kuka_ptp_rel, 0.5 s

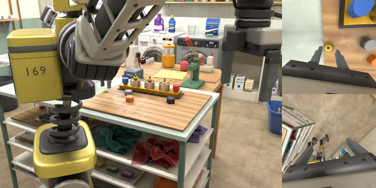R joints -9 124 21 117 -56 83 -146, 341 -317 314, 0 0 -100, 0 -100 0, 110. L joints 60 107 -93 97 96 -58 17, 224 585 53, 0 0 -100, 49 -87 0, 43. Torso joints 484. Base. Camera -26 -730 482, 31 89 -34, 95 -33 0

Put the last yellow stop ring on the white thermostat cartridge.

L: PTP_REL {A1 -0.43, A2 -0.59, A3 -1.00, A4 -0.57, A5 0.10, A6 1.42, A7 -0.17}
